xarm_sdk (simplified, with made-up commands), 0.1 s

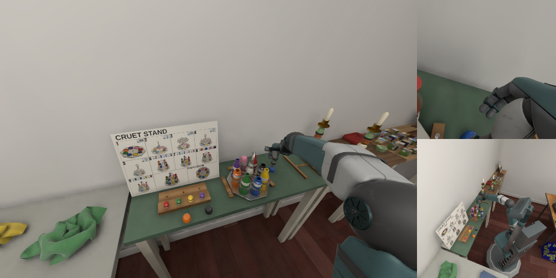R 656 169 74, 2 5 -100, 98 19 3, 40, tips 15 19 125, 24 74 126, 6 74 125. Base. Camera 19 214 571, 74 38 -55, 46 -89 0
arm.set_servo_cartesian([655.6, 169.5, 74.2, 178.1, -2.6, 101.1])
arm.set_gripper_position(350)
arm.move_thumb(14.9, 19.5, 124.7)
arm.move_index(23.8, 73.8, 125.7)
arm.move_middle(6.4, 74.2, 125.4)
base.move(0.0, 0.0, 0.0)

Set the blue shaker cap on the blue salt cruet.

arm.set_servo_cartesian([657.6, 157.1, 50.1, 178.1, -2.5, 100.1])
arm.set_gripper_position(355)
arm.move_thumb(14.9, 19.3, 124.8)
arm.move_index(23.7, 73.9, 125.7)
arm.move_middle(6.2, 74.4, 125.8)
base.move(0.1, 0.0, 0.0)
